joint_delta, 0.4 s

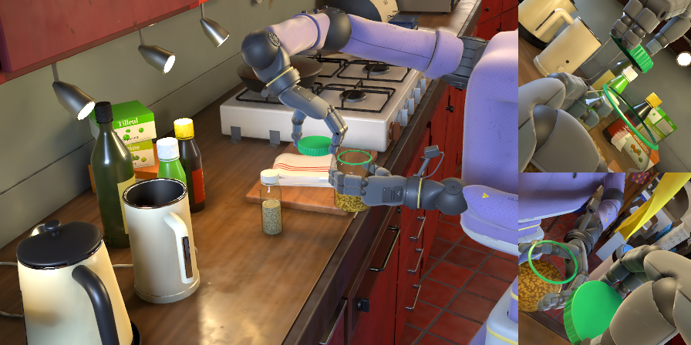R joints -55 126 64 71 143 -92 -88, 496 -365 216, 0 0 -100, -23 97 0, 59, tips 18 4 106, 26 78 107, 7 78 107. L joints 56 -17 -76 69 -12 -11 146, 414 -338 129, -28 -96 1, -96 28 0, 71, tips 17 6 105, 26 -81 108, 7 -81 108. Torso joints 340. Camera 1391 261 666, -69 -59 -42, -63 77 -5

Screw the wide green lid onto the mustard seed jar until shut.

R499589473469495315184486t502540492i500470493m500484498 L500500499500500500500485t500479502i500532494m500518499
